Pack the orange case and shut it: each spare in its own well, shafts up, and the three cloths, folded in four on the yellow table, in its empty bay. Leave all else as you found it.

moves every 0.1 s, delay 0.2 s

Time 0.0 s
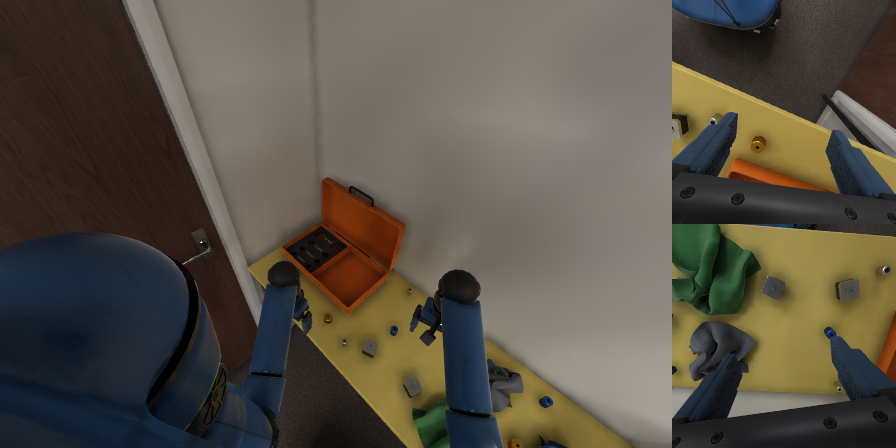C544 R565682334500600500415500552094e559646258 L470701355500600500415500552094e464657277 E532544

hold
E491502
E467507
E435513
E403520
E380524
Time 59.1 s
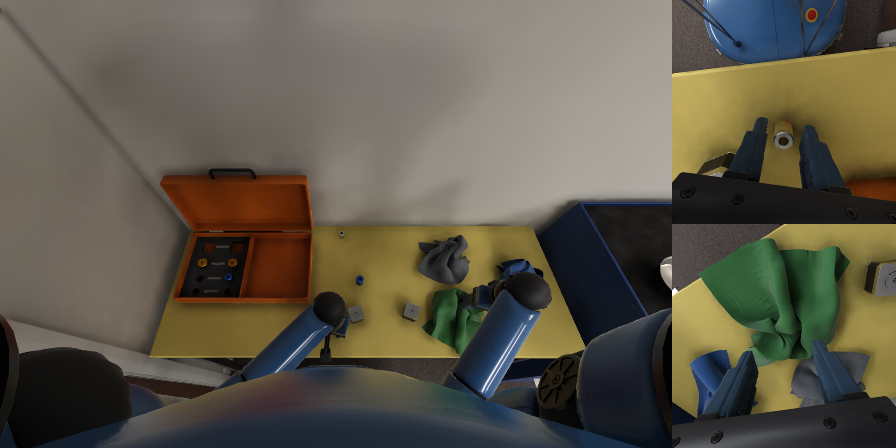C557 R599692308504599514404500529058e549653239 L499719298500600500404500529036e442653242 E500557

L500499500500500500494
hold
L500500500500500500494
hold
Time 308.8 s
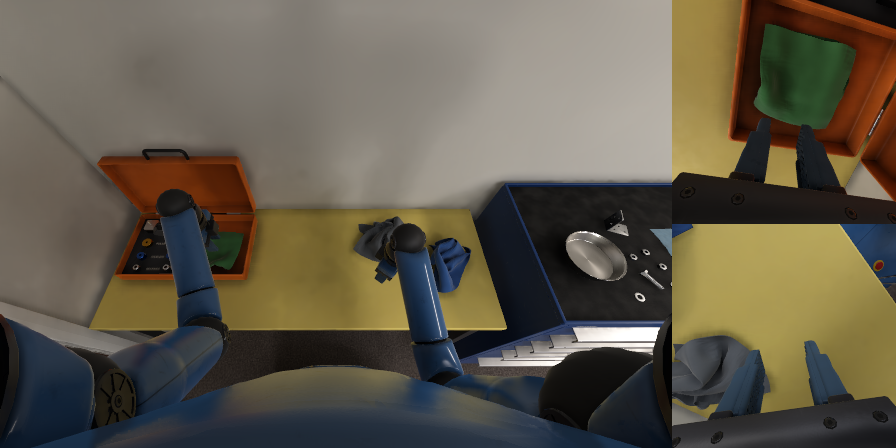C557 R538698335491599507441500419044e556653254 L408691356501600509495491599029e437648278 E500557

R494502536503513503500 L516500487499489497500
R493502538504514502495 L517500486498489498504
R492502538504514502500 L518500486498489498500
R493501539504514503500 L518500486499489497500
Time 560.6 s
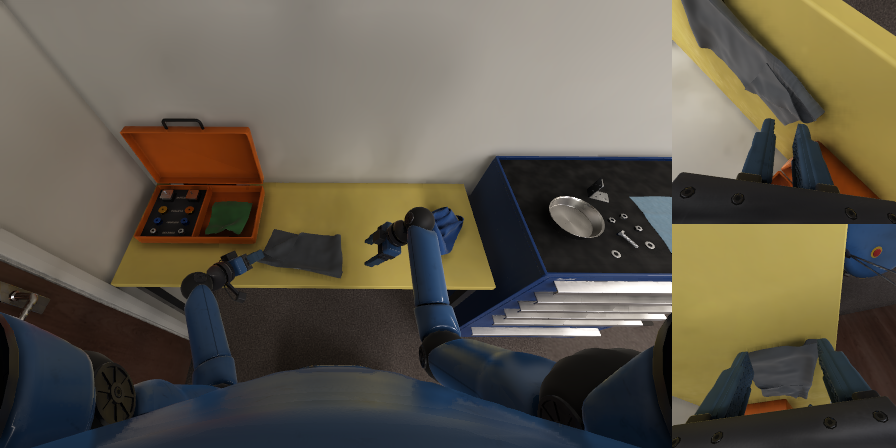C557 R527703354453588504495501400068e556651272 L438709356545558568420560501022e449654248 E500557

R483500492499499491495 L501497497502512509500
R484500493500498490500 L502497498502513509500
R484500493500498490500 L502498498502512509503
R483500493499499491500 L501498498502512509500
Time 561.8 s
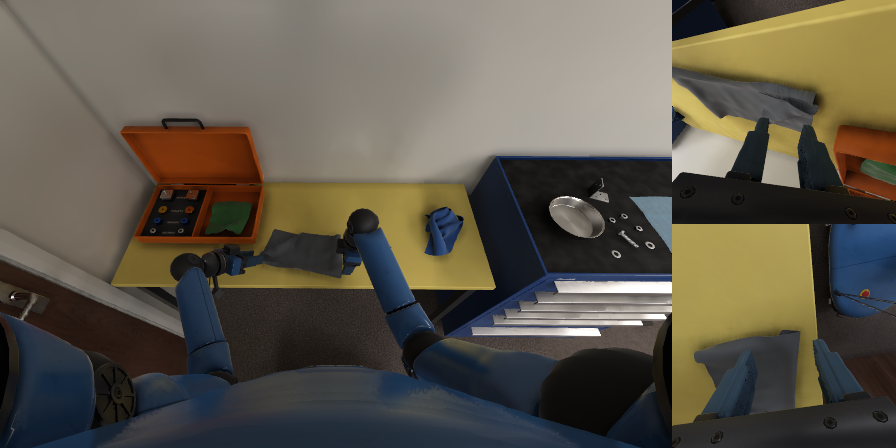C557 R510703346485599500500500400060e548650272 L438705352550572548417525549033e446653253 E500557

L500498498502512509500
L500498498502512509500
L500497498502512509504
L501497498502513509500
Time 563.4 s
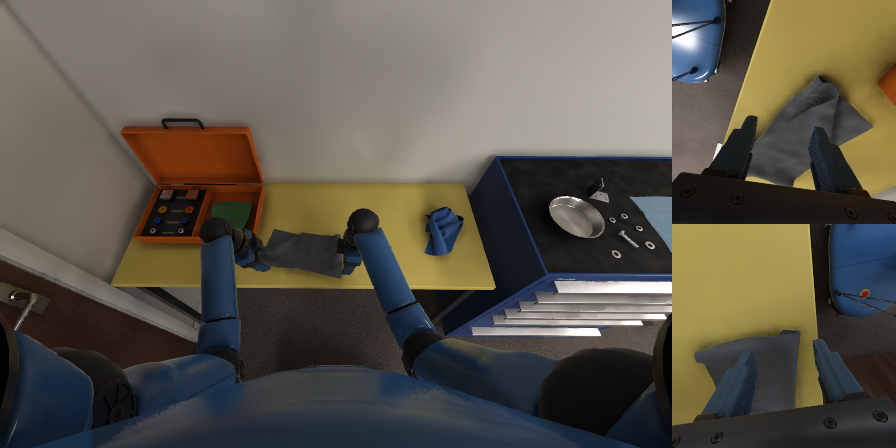C557 R510703346485599500500500400060e548650272 L446703348528595510476496597056e445652264 E500557

L507499498497512508500
L506499499498509506500
L504500499498507504500
L502500500499504503500
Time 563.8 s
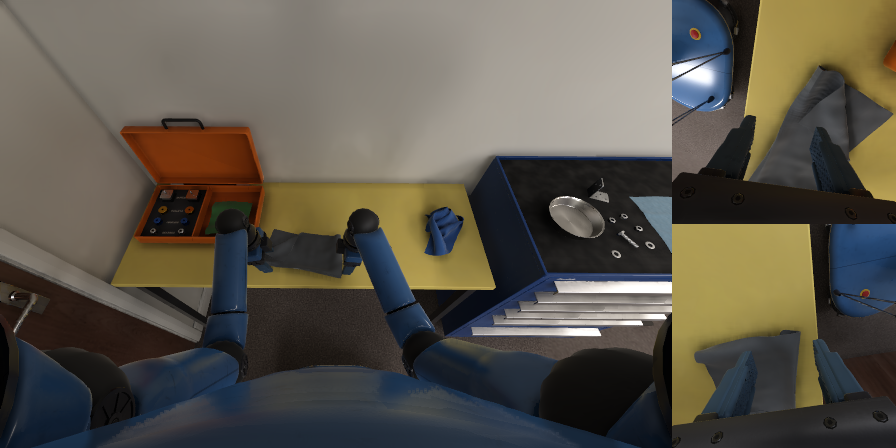C557 R510703346485599500500500400060e548650272 L449703348518598502495499600059e447652267 E500557

hold
hold
hold
B501500500
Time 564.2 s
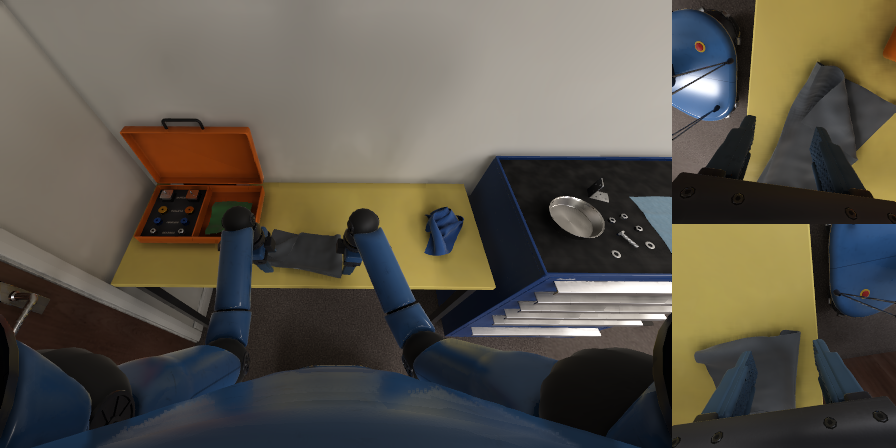C557 R510703346485599500500500400060e548650272 L450703348514599500500500600059e447651268 E500557

B506500500
B513500500
B521500500
B526501499
B530501499
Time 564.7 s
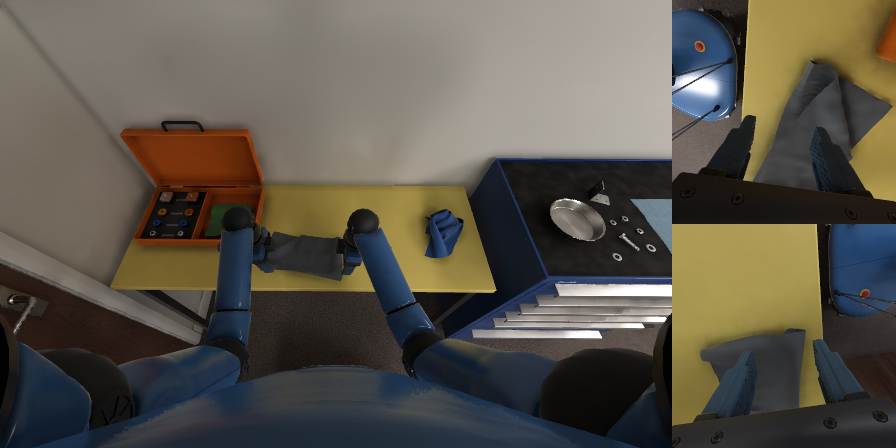C557 R510703347485599501500501400060e548650272 L450703348515599500499500600059e447651269 E500557

B532500500
B532500500
B531501499
B529501499
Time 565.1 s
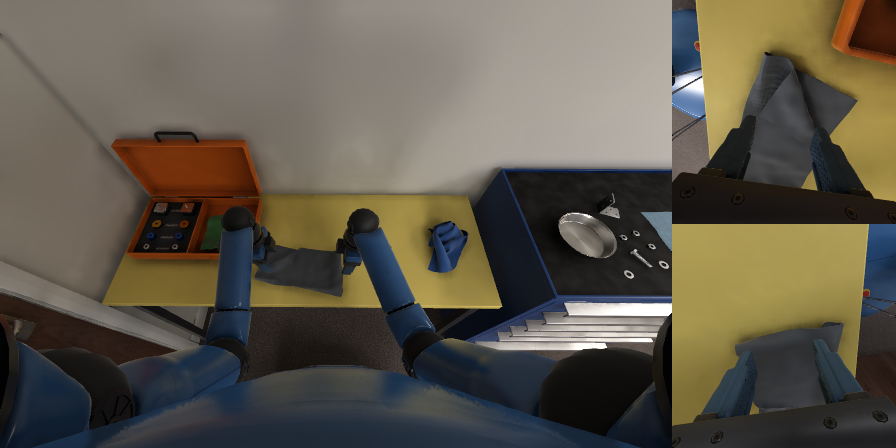C558 R510703346485599500500500400060e548650269 L450704347515599500499500600059e447651266 E500557

B525500500
B519500500
B513500500
hold
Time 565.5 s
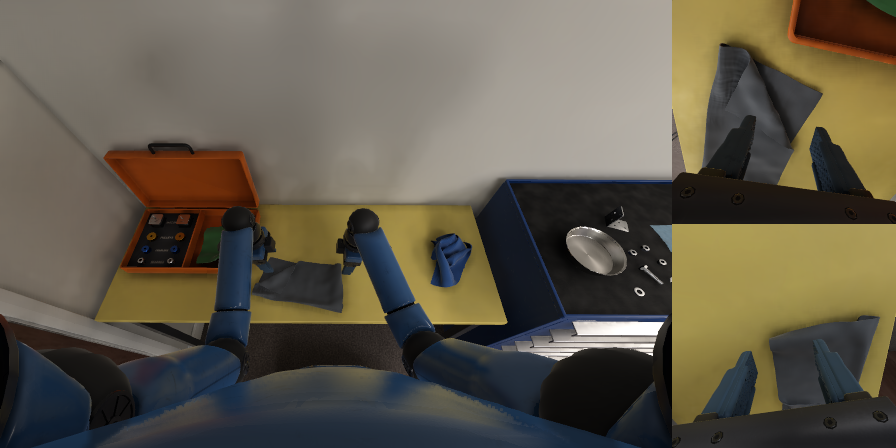C558 R510703346485599500500500400060e548650270 L450704347515599500499500600059e447651266 E500557

L500498497
hold
hold
R500500501
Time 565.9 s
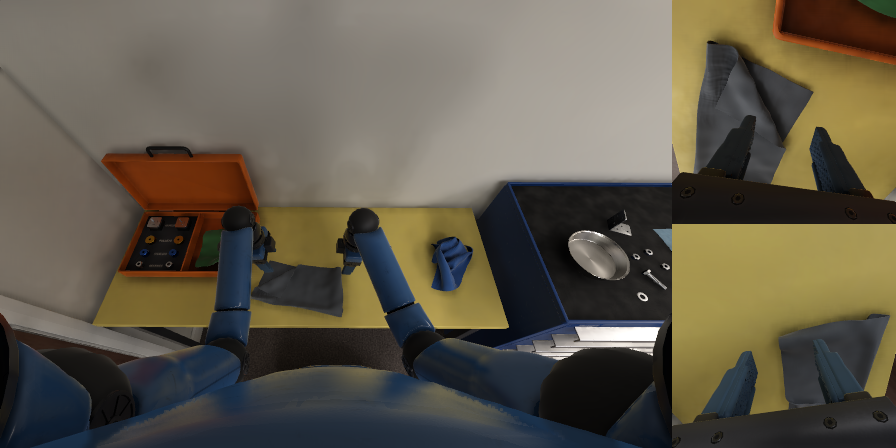C557 R510703346485599500500500400060e547650272 L450703348515599500499500600059e447651268 E500557

hold
hold
hold
hold
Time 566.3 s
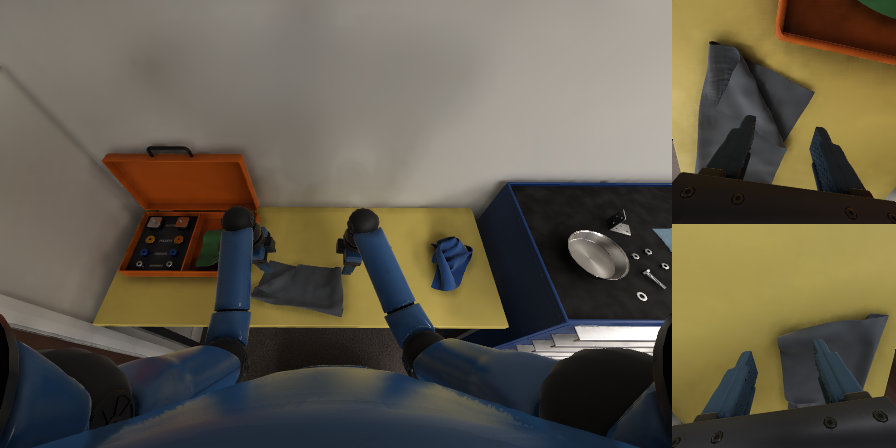C558 R510703346485599500500500400060e548650271 L450704347515599500499500600059e447651268 E500557

hold
hold
hold
hold
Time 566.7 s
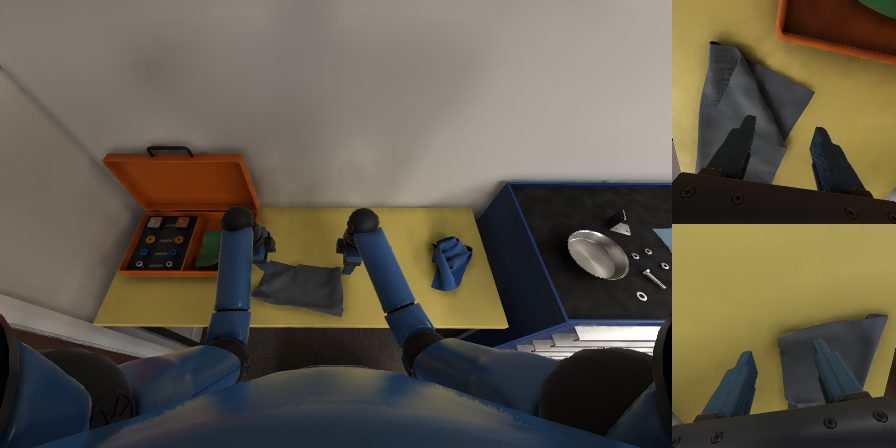C557 R510703346485599500500500400060e548650272 L450703348515599500499500600059e447651268 E500557

hold
L496498502500497500500
R499500499 L492496504500493500497
R493500498500502500500 L489495506500490501500
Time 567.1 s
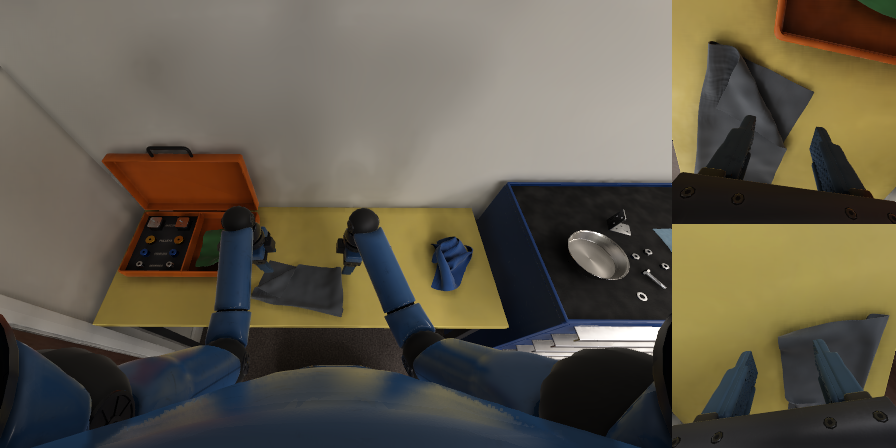C557 R510703346485599500500500400060e548650271 L450703348515599500499500600059e447651268 E500557

R486501496500503499500 L487494507500487501500
R479502495500504498500 L485494508499486501500
R474503493500506499500 L484493509499486501496
R471504492499507499500 L484493509500486501500
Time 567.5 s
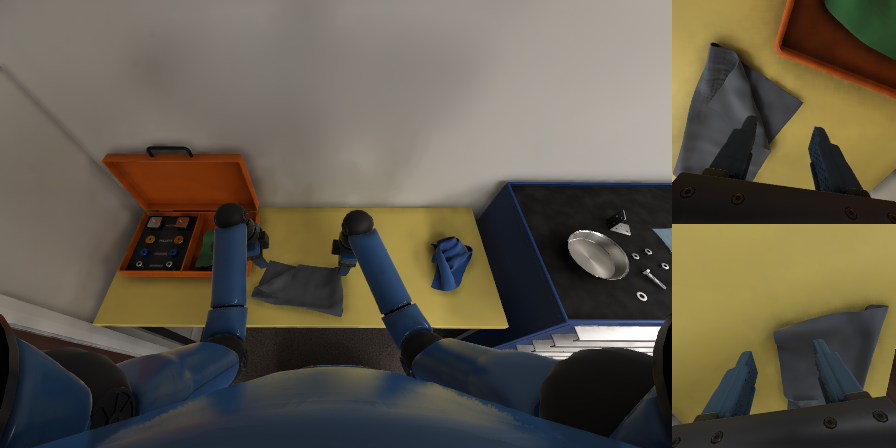C557 R506704345486599501496500400060e546650272 L445701351514599502482500598056e446651270 E500557

R471504492499506498500 L484493508500486501500
R470503492500506498500 L484493508500485501500
R470503492500507499500 L485493509500485500496
R471503492500507499500 L485494509500486500500
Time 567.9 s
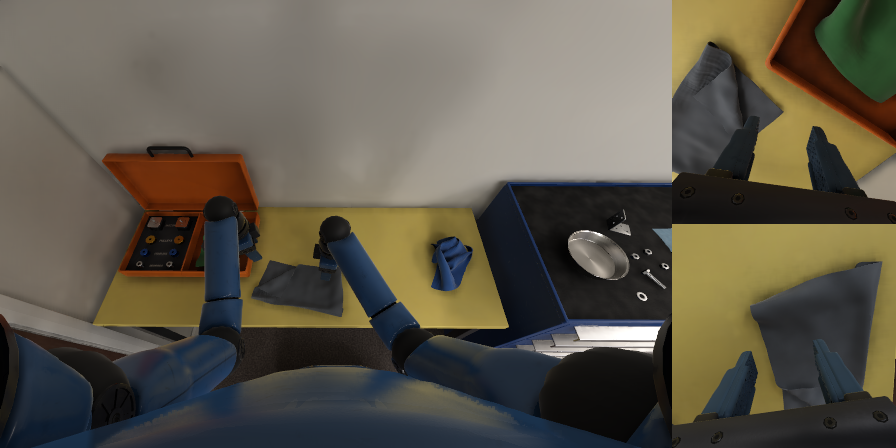C557 R493705342489599501487500401060e542649273 L437698354511599504461501592052e444650273 E500557

R471503492499506499500 L484493508500486501497
R470503491499506499500 L484493508500486501500
R470503492500507499500 L484493508499486501500
R471503492500507498500 L485493508499487501500
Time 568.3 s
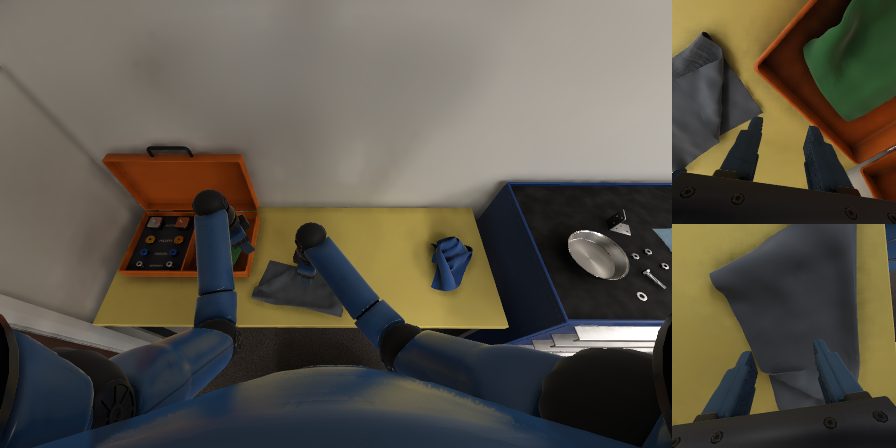C557 R480707338491600501477499403060e536647275 L431695358510599507441500581045e442649277 E500557

R471503492500506498500 L487494507500488501497
R472503492499506499500 L489495506500490501500
R474502493499506499500 L492497504500493501500
R480501495500505499500 L497499502500496500500
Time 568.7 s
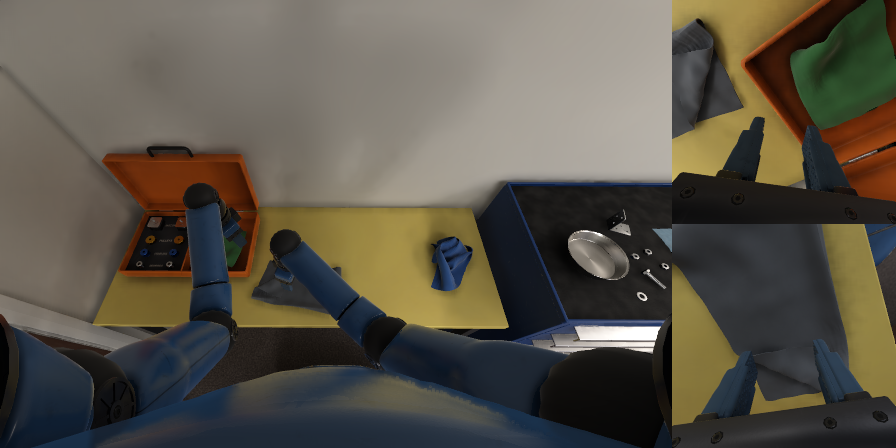C557 R468708335494600502468500405060e528644277 L425693361507599507428500569042e440647281 E500557

R486501496500503500500
R493501497
hold
hold
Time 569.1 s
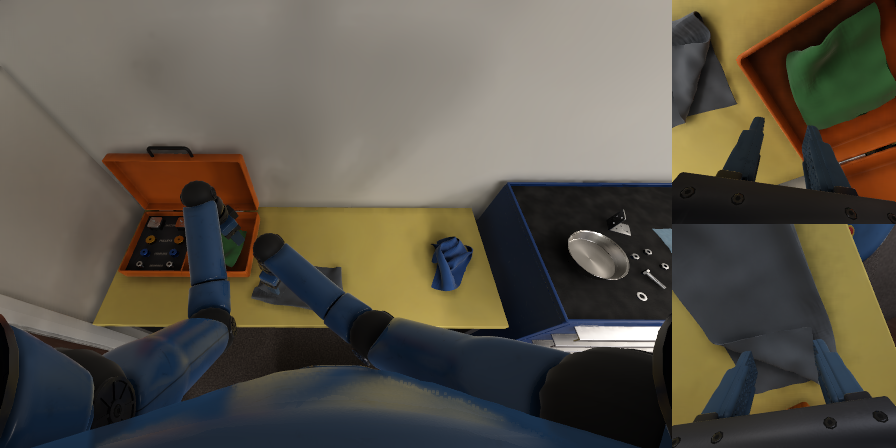C557 R459709332495600502461500408060e522641279 L423692362507599508423500564042e440647282 E500557

hold
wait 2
R500500501
hold
hold
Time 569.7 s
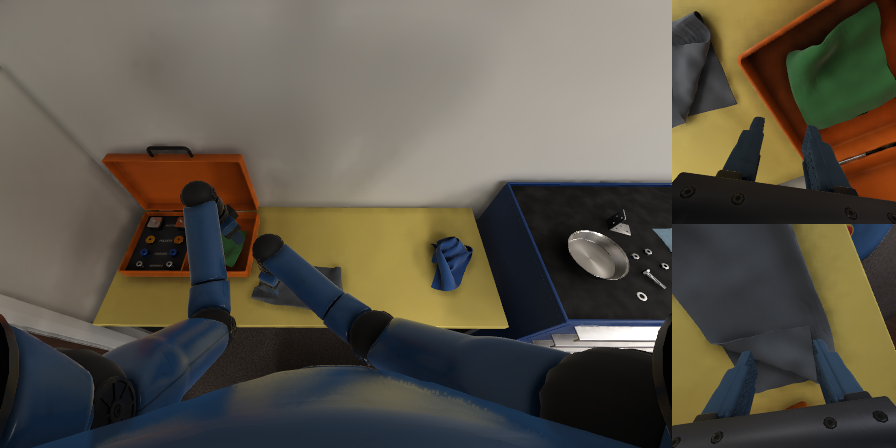C557 R458710332495600502461500408060e521641279 L423692362507599508423500564042e440647282 E500557

hold
R497505501500500498489
R494510503499499496482
R494512503499499497500
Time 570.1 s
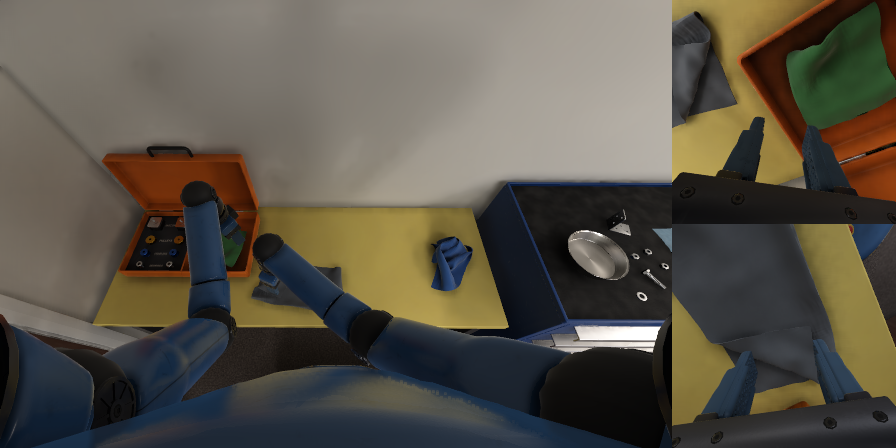C557 R458710333496600502461500408060e521641279 L423692363507599508423500564042e439647282 E500557

R495512502499500498500
R498511501
R500509500 L500499499
hold
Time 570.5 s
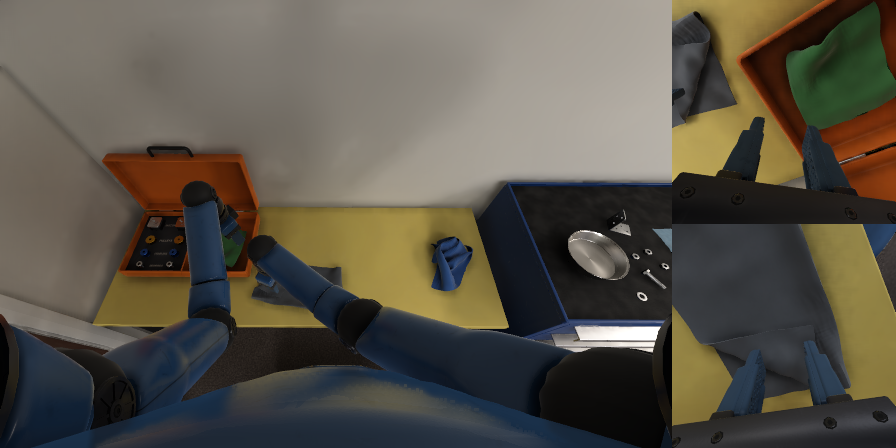C557 R456715334500600500461500408042e515636283 L423692362507599508423500564042e440647282 E500557

R500501500
hold
hold
R500503500
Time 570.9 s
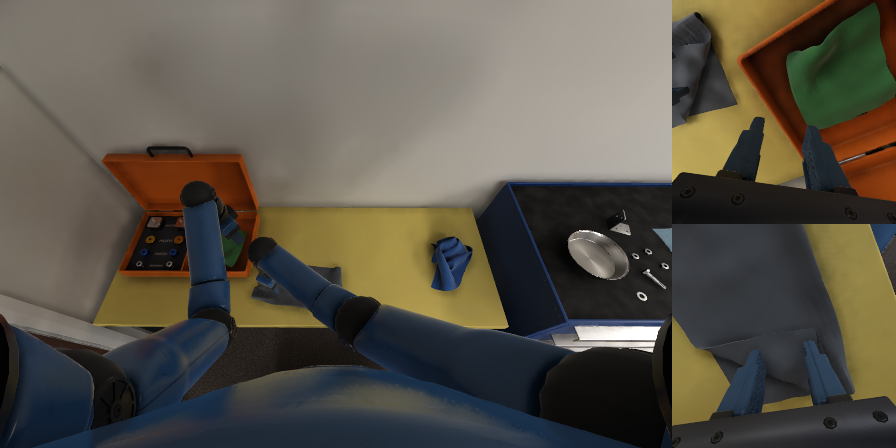C557 R456718334500600500461500408042e514635284 L423692362507599508423500564042e439647282 E500557

R500506500
R500507500
R500507500
R500505499
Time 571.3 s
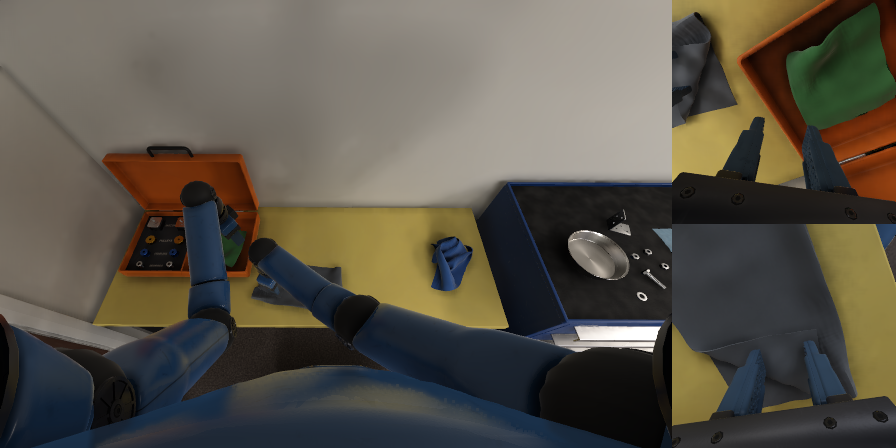C557 R456719334500600500461500408042e514634285 L423692362507599508423500564042e440647282 E500557

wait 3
R500500500500500500494
hold
R500500500500500500494
hold
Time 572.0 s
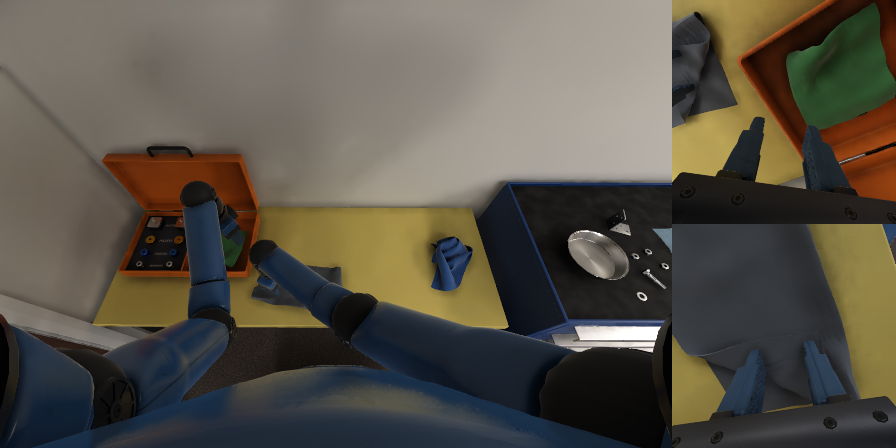C557 R456721334500600500461500408042e513633285 L423692362507599508423500564042e440647282 E500557

hold
hold
R500500500500500500495
hold
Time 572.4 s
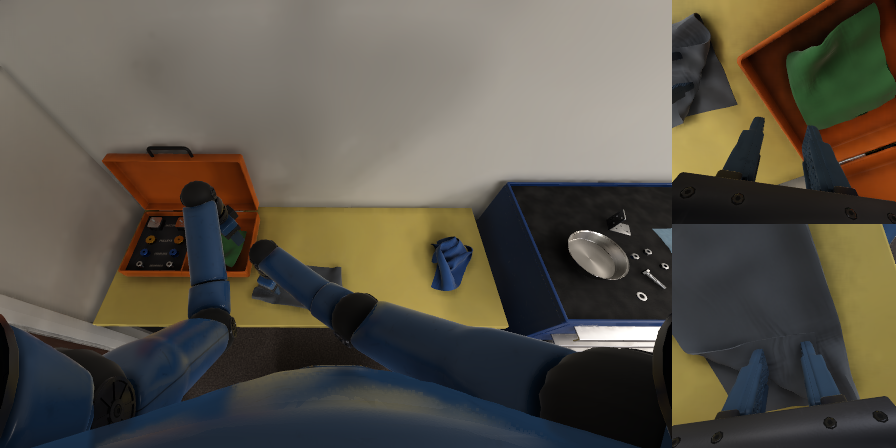C557 R456721334500600500461500408036e513633285 L423692362507599508423500564042e440647282 E500557

R500500500500500500495
hold
R501500500500500500495
hold
